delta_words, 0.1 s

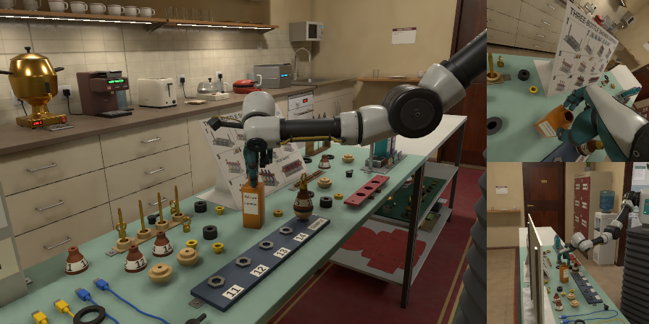R 14 321 900, 0 100 0, 0 0 100, 44, tips 15 17 124, 24 76 125, 6 76 125, -10 40 66, -22 39 59. Base. Camera 459, -1 29 96, 100 3 0

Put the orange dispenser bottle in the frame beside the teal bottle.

R right 0 close 9t500504500i500495500m500495500r500500500l500500499 B500500500
